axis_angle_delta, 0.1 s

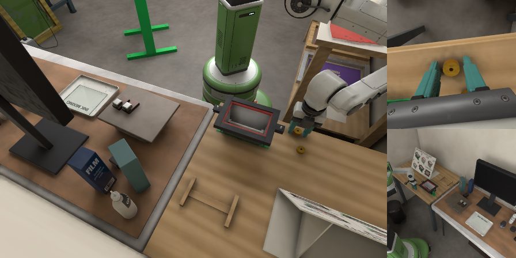R 652 -128 16, 0 0 -100, 66 75 0, 41. Base. Camera 957 -636 692, -55 18 -81, 35 94 -3

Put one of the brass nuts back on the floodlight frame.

position: 0.0 0.0 0.0; gripper: 0.4
base: 0.0 0.0 0.0
